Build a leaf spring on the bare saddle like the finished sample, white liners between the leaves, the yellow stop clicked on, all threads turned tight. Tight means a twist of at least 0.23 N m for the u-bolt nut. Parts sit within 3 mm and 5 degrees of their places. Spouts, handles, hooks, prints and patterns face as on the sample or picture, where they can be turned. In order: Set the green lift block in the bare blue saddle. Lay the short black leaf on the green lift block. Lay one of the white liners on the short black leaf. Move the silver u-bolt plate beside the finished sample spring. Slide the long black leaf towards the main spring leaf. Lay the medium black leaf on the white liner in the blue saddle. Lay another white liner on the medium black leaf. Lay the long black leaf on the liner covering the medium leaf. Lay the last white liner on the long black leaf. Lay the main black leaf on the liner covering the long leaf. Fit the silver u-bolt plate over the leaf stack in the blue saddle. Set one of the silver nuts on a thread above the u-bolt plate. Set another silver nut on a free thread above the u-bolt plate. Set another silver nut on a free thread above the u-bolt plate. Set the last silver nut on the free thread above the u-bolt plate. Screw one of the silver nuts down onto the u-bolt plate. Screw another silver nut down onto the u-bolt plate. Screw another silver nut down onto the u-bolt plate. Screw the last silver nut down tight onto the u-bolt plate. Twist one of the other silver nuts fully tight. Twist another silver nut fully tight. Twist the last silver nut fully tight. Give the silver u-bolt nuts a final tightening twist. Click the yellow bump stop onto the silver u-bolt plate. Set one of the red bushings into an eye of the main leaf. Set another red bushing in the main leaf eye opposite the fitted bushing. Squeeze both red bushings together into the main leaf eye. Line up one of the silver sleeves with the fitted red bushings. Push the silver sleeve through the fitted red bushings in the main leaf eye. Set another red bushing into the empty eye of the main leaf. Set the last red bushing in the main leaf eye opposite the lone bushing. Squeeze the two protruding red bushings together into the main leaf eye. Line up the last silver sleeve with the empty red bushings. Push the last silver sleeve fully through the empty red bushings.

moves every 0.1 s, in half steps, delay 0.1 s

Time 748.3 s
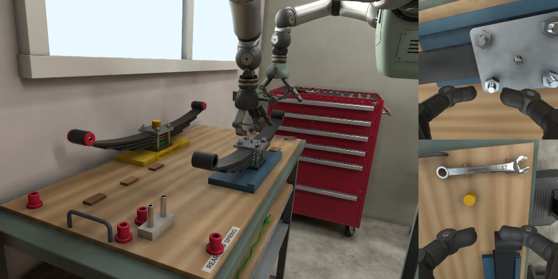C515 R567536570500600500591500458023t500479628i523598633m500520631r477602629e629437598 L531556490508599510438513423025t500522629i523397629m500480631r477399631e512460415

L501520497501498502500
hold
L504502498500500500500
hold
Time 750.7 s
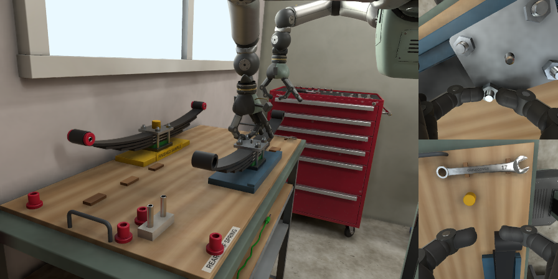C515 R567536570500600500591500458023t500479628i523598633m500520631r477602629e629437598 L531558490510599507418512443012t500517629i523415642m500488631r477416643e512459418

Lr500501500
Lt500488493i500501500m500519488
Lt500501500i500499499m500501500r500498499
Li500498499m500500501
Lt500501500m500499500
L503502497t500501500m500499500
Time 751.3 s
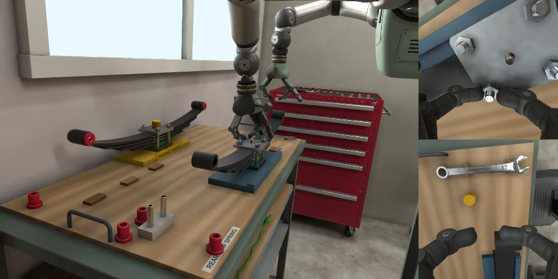C515 R567536570500600500591500458023t500479628i523598633m500520631r477602629e629437598 L531559490510599507418512444013t500518628i523415642m500487631r477415643e512459418

Lt500502500m500499499
Lt500506501i500499500m500495500r500499499
Lt500508501i500491494m500491499r500491494
Li500490493r500486490
Lt500506502i500493495m500496500r500486490
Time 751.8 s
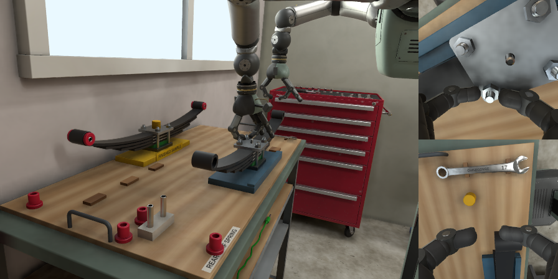C515 R567536570500600500591500458023t500479628i523598633m500520631r477602629e629437598 L531559490510599507418512445023t500522627i523410639m500481630r477411640e512459418

Lt500505502i500493495r500490492
Lt500504503i500489491m500501501r500494495
L500484496i500492493m500501500
L503456497500504500500i500496496r500498498
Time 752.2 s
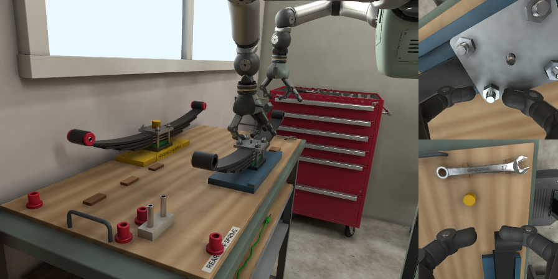C515 R567536570500600500591500458023t500479628i523598633m500520631r477602629e629437598 L531558490510599507418512445029t500525628i523402633m500479631r477399631e512458418

L510450493501520502500t500499501i500496496
L525470486500546504500t500496500i500496496
L534492482498564505500t500496499i500496496
L540504482498574505500t500497499e505482524
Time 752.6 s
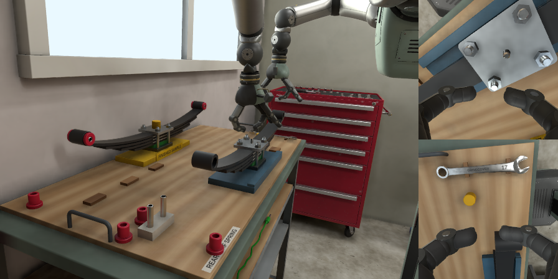C515 R567536570500600500591500458023t500479628i523598633m500520631r477602629e629437598 L534551488509599505406510466028t500525630i523402633m500479631r477398629e512453419

L537508481498572505500t500498499e505482524
L534508482498566505500
L526506486500550504500
L519504489499532503500i500496496
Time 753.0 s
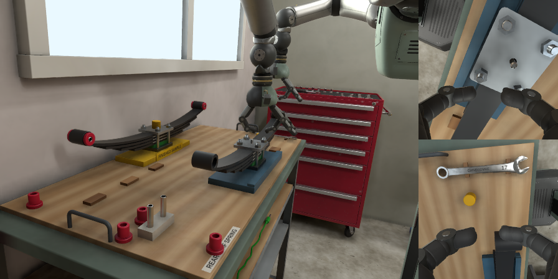C515 R567536570500600500591500458023t500479628i523598633m500520631r477602629e629437598 L542553485506600499402506517026t500523629i523402633m500479631r477398629e513450423

L510502493501518502500
hold
L501498497500500500500
L501498497
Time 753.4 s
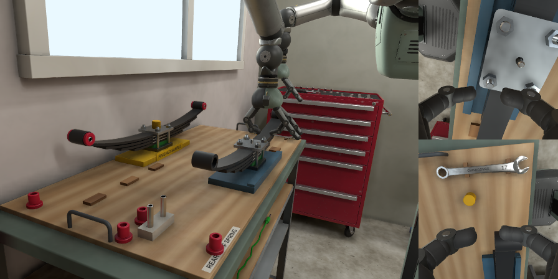C515 R567536570500600500591500458023t500479628i523598633m500520631r477602629e629437598 L543553484504600499404504528026t500522629i523403634m500479631r477398629e514450424

Li500496496
L501502497500490500500
L500508496500476500500
L500514496500470500500
L500520496500474500500i500496497
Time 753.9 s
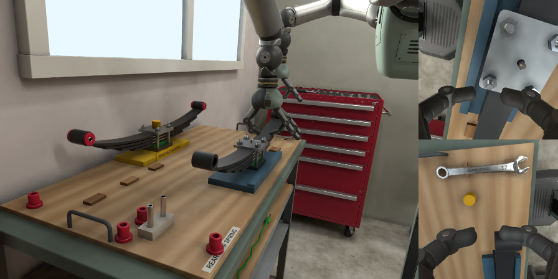C515 R567536570500600500591500458023t500479628i523598633m500520631r477602629e629437598 L543555484505600499402505517026t500522629i523403634m500479631r477398629e513452423

L503520497500484500500
L503516497
L501510497i500496496
hold
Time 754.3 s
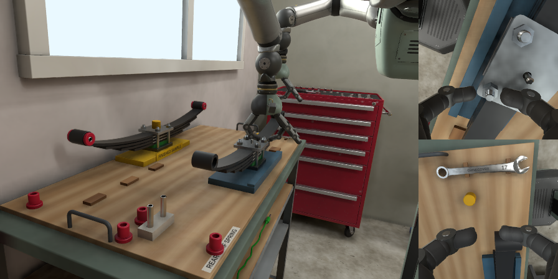C515 R567536570500600500591500458023t500479628i523598633m500520631r477602629e629437598 L543559484505600499400505507026t500522629i523401632m500479631r477398629e513455424

Li500496497
Lt500499500m500502500
Lt500496500i500497497m500505500
hold
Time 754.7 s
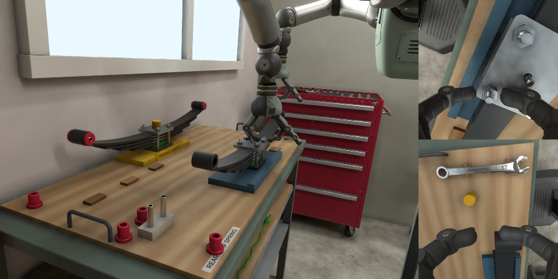C515 R567536570500600500591500458023t500479628i523598633m500520631r477602629e629437598 L543559484505600499400505507024t500522629i523398630m500480631r477398629e513455424

Lt500496500m500505500
Lt500497500m500505500
Lt500497500m500505500
Lt500502500m500505500
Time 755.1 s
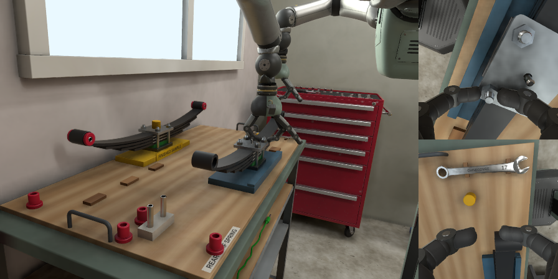C515 R567536570500600500591500458023t500479628i523598633m500520631r477602629e629437598 L543559484505600499400505507014t500518629i523398629m500486631r477398629e513455424

Lt500494497i500502502m500512493r500502502
Lt500486491i500506505m500523483r500505504
Lt500479486m500530474r500506505
Li500506505m500529475r500506505
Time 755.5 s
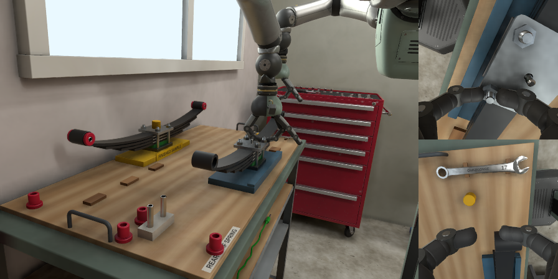C515 R567536570500600500591500458023t500479628i523598633m500520631r477602629e629437598 L544559483505600499400505507011t500517628i523402633m500488630r477402632e513455424

L499498498500514500500t500478486i500506505m500531475r500506505
L501498497500530500500i500507505m500531474r500507505
L501500497500538500500i500507505r500507505e502488510
L502500499500536500500i500507504m500532472r500507504
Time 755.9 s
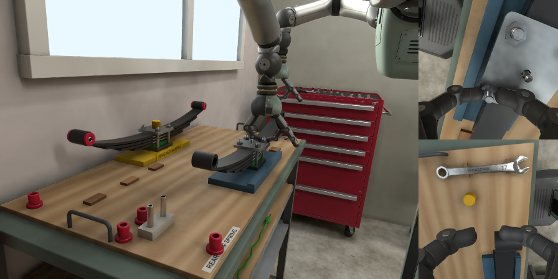C515 R567536570500600500591500458023t500479628i523598633m500520631r477602629e629437598 L543559484505600499403505524012t500517629i523409638m500487631r477409638e513454425

L501500497500524500500t500479484i500507504r500507504
Lr500507504
Li500506503r500507504
hold
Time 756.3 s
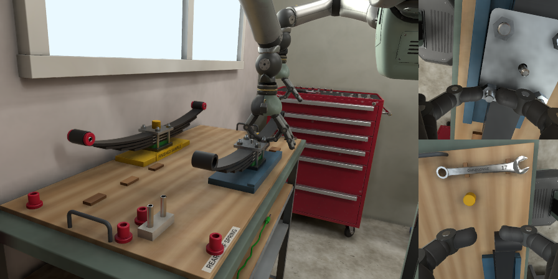C515 R567536570500600500591500458023t500479628i523598633m500520631r477602629e629437598 L543559484504600498406505533013t500517629i523416642m500487631r477417643e514453425

Lt500483489m500527480r500503501
Lt500494497i500499499m500511495r500499499
Lt500501500i500497498m500501500r500496498
L501502497m500499500
Lt500501500i500498499r500498499
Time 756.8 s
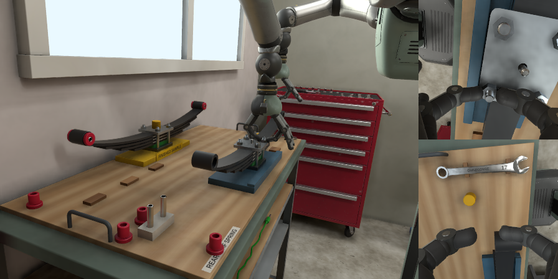C515 R567536570500600500591500458023t500479628i523598633m500520631r477602629e629437598 L543559484504600498406505533015t500518629i523417642m500486632r477417643e514453425

Lt500501500m500499500
Lt500504500m500498500
Lt500507500i500494497m500493499r500494496
Lt500507500i500488493m500492499r500488492
Li500486491m500495499r500485490
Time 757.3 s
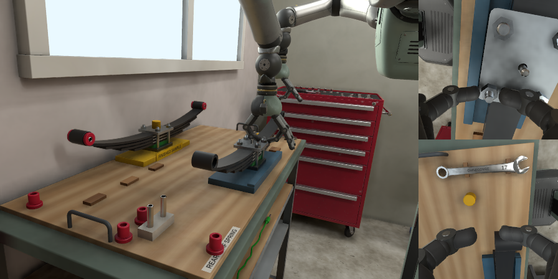C515 R567536570500600500591500458023t500479628i523598633m500520631r477602629e629437598 L544559483504600498406505534024t500522628i523410639m500480631r477412639e514453425

Li500489492m500499499r500488491
Lt500504501m500501500r500492494
Li500496496
Lr500497498
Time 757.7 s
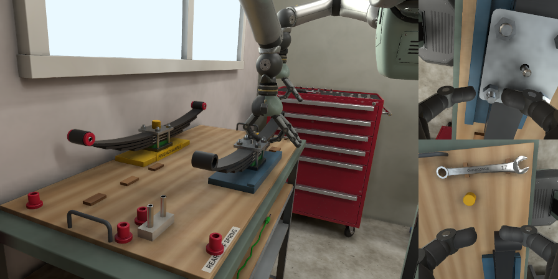C515 R567536570500600500591500458023t500479628i523598633m500520631r477602629e629437598 L544559483504600498406505534027t500524628i523400631m500479631r477399630e514453425

Li500497497
Lt500503502i500498498
hold
L497496499t500502502
L497478499
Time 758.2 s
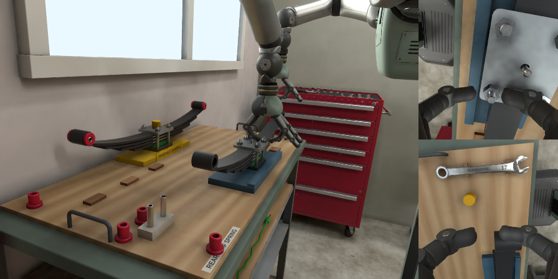C515 R567536570500600500591500458023t500479628i523598633m500520631r477602629e629437598 L544559483504600498406504534027t500524629i523402633m500479631r477397629e514453425

L498460501i500497498
L502454499t500499500
L503458497t500497499i500496496
L501472497i500497497
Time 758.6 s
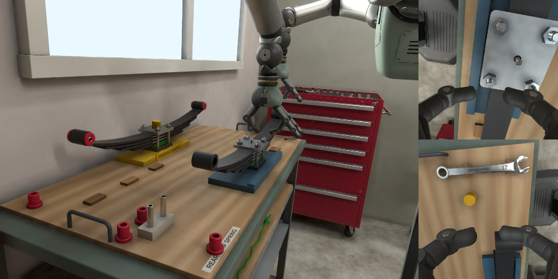C515 R566536570500600500591500458023t500479628i523598633m500520631r477602629e629437598 L543551484504600498406505534028t500525630i523400632m500479631r477398629e514449424

hold
hold
hold
Rt500500501m500501500
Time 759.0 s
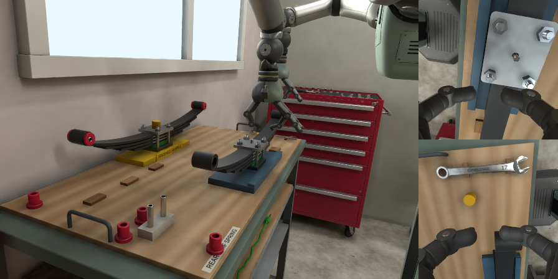C515 R567536570500600500591500458023t500479628i523598633m500520631r477602629e629437598 L543549484504600498406505534026t500522629i523398629m500479631r477398629e514447424

Rt500494507m500507506
Rt500477517m500523515
Rt500463517m500541516
Rt500454510m500545509
Rt500466502m500532501
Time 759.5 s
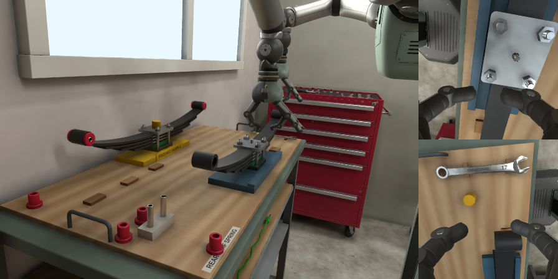C515 R567536570500600500591500458079t500453646i523598633m500550648r477602629e629437598 L543549484504600498406505534026t500522629i523398629m500479631r477398629e514447424

Rt500478498m500516498
hold
hold
R499504498t500501499m500499500 L489496485
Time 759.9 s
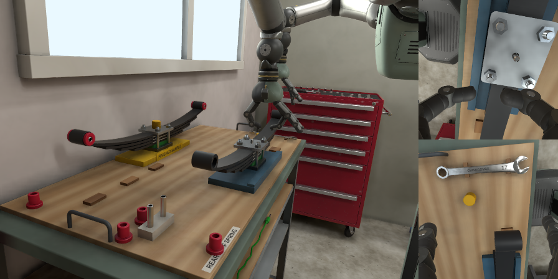C515 R567536570500600500591500458126t500424646i523598633m500574647r477602629e629437598 L543549484504600498406505534026t500522629i523398629m500479631r477398629e514447424

R498512501t500505500m500495500 L473492471
R495520503t500508499m500492500 L455488455501502502500
R494528505t500510499m500490499 L441484444501504502500e497480431
R492534506t500510499m500490499 L433480436501504502500e500476419
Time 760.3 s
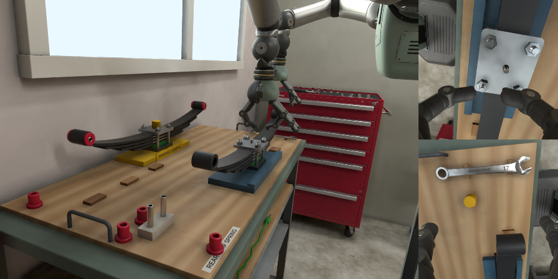C515 R566540571500600500591500458118t500431646i523598633m500567647r477602629e627439598 L536547477504600498406504535026t500522629i523398629m500479631r477398629e513444412

R491536509t500509500m500490500 L429478432501504502500
R493536508t500507500m500490500 L430480429
R491536509t500506500m500489500 L427480428501502502500
R491536509t500506500m500488500 L429480432501504502500
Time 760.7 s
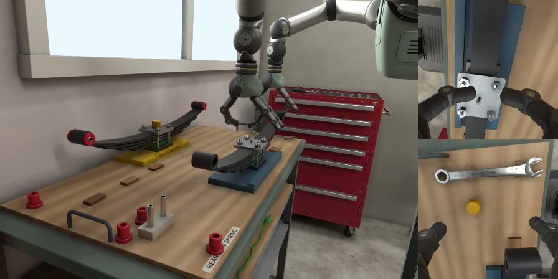C515 R564547573500600500591500458098t500440645i523598633m500556647r477602629e624442598 L522543464503600499407503537026t500522629i523398629m500479631r477398629e514442397

R491536509t500507499m500488500e485534500 L426480431501504502500e517488441
R491536509t500508499m500488500 L426480431499504503500
R493536510t500508500m500488500 L430480435499504503500
R493536510t500508500m500488500 L439482440
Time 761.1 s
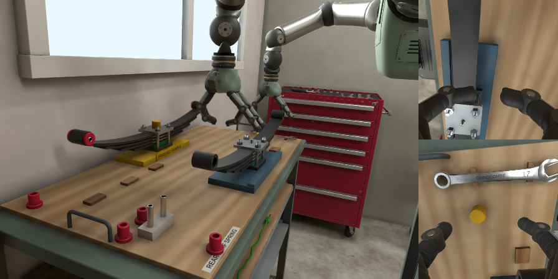C515 R561557576500600500591500458074t500448645i523598633m500540647r477602629e621449598 L503539447501600500409501540026t500522629i523398629m500479631r477398629e519439380

R491536509t500509500m500495500 L448484449501502502500
R493532508t500509500m500495500 L464488464
R494526507t500509500m500496500 L481494478
R498516505t500510500 L493496490
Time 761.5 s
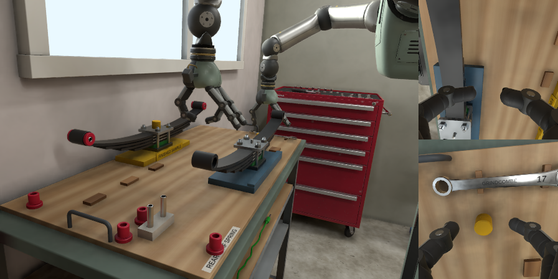C515 R559564578500600500591500458056t500457645i523598633m500532647r477602629e618453597 L493536438501600500409501542026t500522629i523398629m500479631r477398629e521439374

R501510502t500511500m500498500
Rt500503500i500504497m500494499e497514499
Ri500504496m500499500
R502498499t500502500m500501500
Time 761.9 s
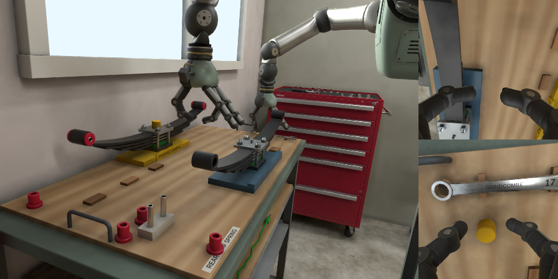C515 R558566578500600500591500458043t500466645i523600632m500527646r477602629e618455597 L492536437501600500409501541026t500522629i523398629m500479631r477398629e521439374

Rt500504500
hold
hold
L503498501
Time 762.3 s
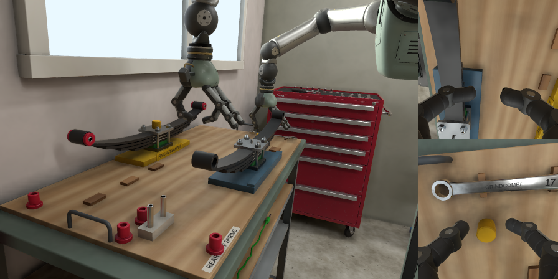C515 R558566578500600500591500458042t500469645i523602629m500529646r477602629e618455597 L492536437501600500409501541026t500522629i523398629m500479631r477398629e521439374

R503498501
L503498501
hold
hold
hold
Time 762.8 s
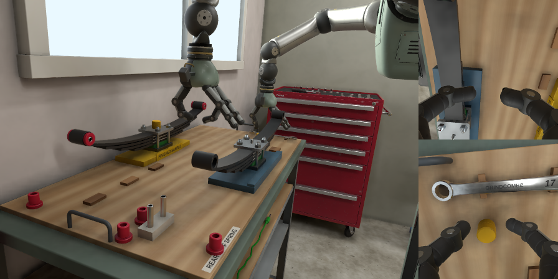C515 R558566579500600500591500458042t500469645i523602629m500529646r477602629e618455597 L492536437501600500409501542026t500522629i523398629m500479631r477398629e521439374

R495510489
R486520480
R484522479
R486522480
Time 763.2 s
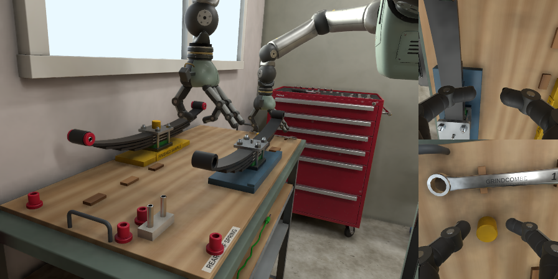C515 R556570575500600500591500458042t500469645i523602629m500529646r477602629e614457596 L492536437501600500409501541026t500522629i523398629m500479631r477398629e521439374

R492520482
R496516486500500500500
R499510489
R499506494
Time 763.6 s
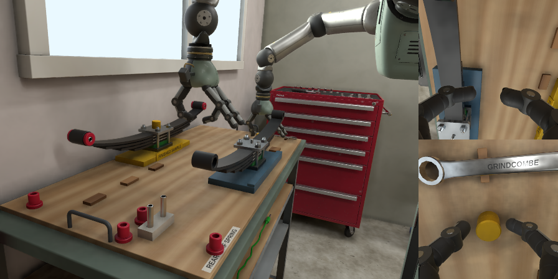C515 R554574572501600500591500458042t500469645i523602629m500529646r477602629e611460594 L492536437501600500409501542026t500522629i523398629m500479631r477398629e521439374

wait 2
Rt500502500m500498500
Rt500506500m500495500
hold
Rt500506500m500495500
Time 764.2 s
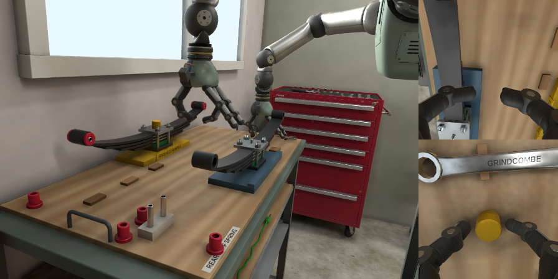C515 R554575572500600500591500458037t500472645i523602629m500526646r477602629e610460594 L492536437501600500409501541026t500522629i523398629m500479631r477398629e521439374

Rt500506500m500495500
Rt500506500m500495500
Rt500506500m500495500
Rt500507498i500499501m500489497
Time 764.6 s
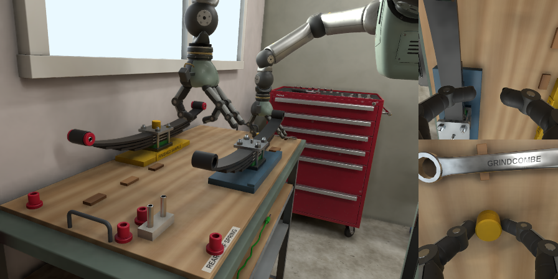C515 R554575572500600500591500458027t500477645i523602629m500522647r477602629e610460594 L492536437501600500409501541026t500522629i523398629m500479631r477398629e521439374

Rt500521491i500497503m500469485r500497502
Rt500533482i500495504m500453469r500494505
Rt500535479i500494505m500450464r500494505
Rt500536479i500494505m500450464r500494505
